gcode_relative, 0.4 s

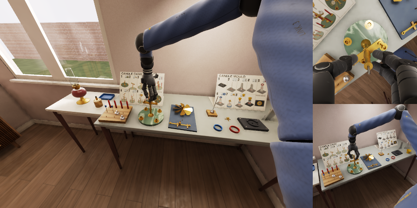R 790 -42 986, 0 -1 -100, -86 -50 1, 31, tips 0 -28 176, 15 27 178, -15 26 178. Base. Head -7 34. Camera 145 -15 1374, 82 -10 -57, -12 -99 0

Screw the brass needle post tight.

G91 G1 X-0.3 Y0.5 Z-9.7 A0.0 B0.0 C0.2 S31.2
